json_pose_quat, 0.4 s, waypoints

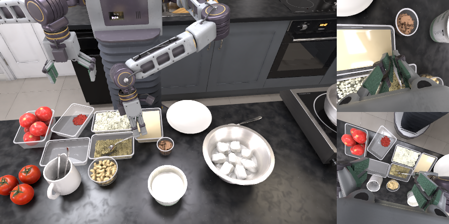R 564 -158 292, 0 0 -100, 0 100 0, 112. L 630 34 73, 27 16 -95, 93 21 30, 11. Camera 1179 84 761, -68 8 -73, 10 99 1
{"right": {"position": [0.564, -0.158, 0.292], "rotation": [0.001, 0.000, -1.000, 0.000], "gripper": 0.112}, "left": {"position": [0.630, 0.034, 0.073], "rotation": [0.057, 0.612, 0.775, 0.145], "gripper": 0.011}}

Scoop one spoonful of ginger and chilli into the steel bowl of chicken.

{"left": {"position": [0.619, 0.023, 0.074], "rotation": [0.086, 0.652, 0.732, 0.180], "gripper": 0.000}}
